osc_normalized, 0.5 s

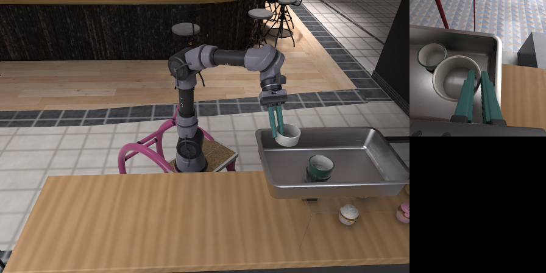R 727 -205 355, 57 -46 -68, -66 -75 -5, 10. Camera 1077 -945 973, -52 58 -63, 74 67 1

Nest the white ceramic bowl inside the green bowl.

[0.450, 0.071, -0.023, -0.006, 0.016, 0.000, 1.00]
